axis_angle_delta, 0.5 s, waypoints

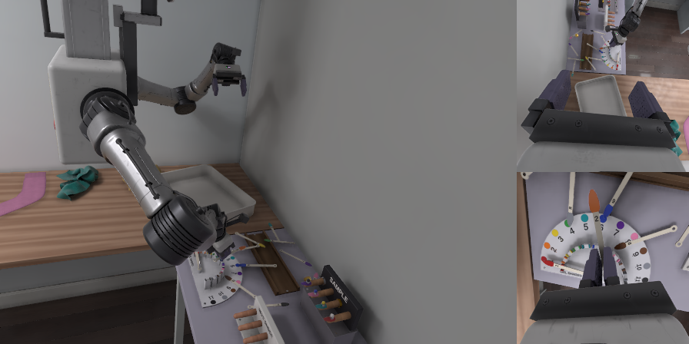R 354 -308 889, 38 15 -91, 35 -94 0, 7. L 453 83 1306, -4 -80 -60, -100 8 -4, 94. Base. Camera 49 -1103 1614, 39 81 -45, 92 -36 14

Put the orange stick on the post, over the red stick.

right position: -5.2 4.4 -0.7; rotation: 0.00 0.00 1.00 44.2; gripper: 0.0
left position: 0.0 0.0 0.0
base: 0.0 0.0 0.0
